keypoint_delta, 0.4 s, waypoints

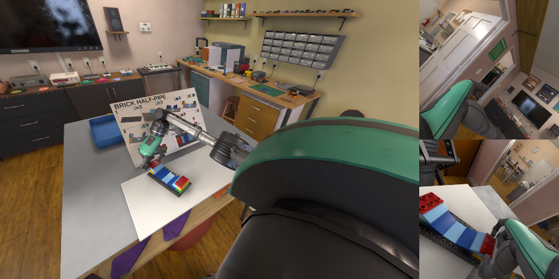R -225 504 454, -2 100 0, -56 -1 -83, 26, tips 17 19 106, 18 77 106, 6 45 63, -10 43 56, -22 42 51. L -484 128 -273, -31 2 95, 93 22 30, 96, tips 15 12 123, 21 -106 124, 4 -106 125, -13 -107 122, -28 -104 102. Base. Head -51 36. Camera 554, 2 62 79, 100 -4 0

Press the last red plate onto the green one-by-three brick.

R503519503492500480508499505t500519495i502479494m500500500r500499500l501499501 L498499503500502501500502501 B500500500
